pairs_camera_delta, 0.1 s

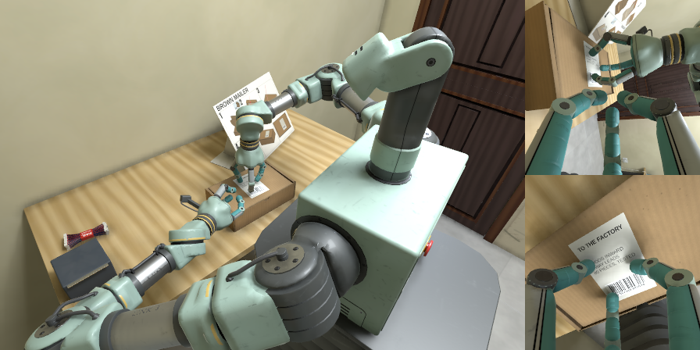R -45 24 1063, -3 77 64, 93 25 -27, 50, tips 0 -33 147, 29 16 147, -29 17 147. L -85 62 904, 36 -38 85, -12 -92 -36, 15, tips 0 15 147, 14 -8 147, -13 -8 147. Base. Camera 773, 1 -79 -62

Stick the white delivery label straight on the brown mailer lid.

R: position x=+2 y=+9 z=+7 rotation rx=-0.9 ry=+0.2 rz=-2.0 grip=+1 thumb thumb_x=+0 thumb_y=+0 thumb_z=+0 index index_x=+0 index_y=+0 index_z=+0 middle middle_x=+0 middle_y=+0 middle_z=+0 | L: position x=+1 y=+0 z=+1 grip=+1 thumb thumb_x=+0 thumb_y=+0 thumb_z=+0 index index_x=+0 index_y=+0 index_z=+0 middle middle_x=+0 middle_y=+0 middle_z=+0 | base forward=+0 left=+0 turn_left=+0.0
